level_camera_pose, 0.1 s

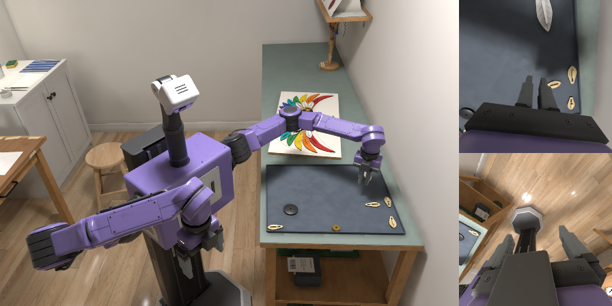R -114 741 567, 0 100 0, -70 0 -72, 94. L 471 960 1076, 0 100 0, 85 0 -52, 16. Base. Camera 1893, -4 59 81, 100 6 0
R472685392500600500430500428094 L618740519500600500585500448016 B500500500

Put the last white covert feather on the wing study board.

L623740529500600500592500462016
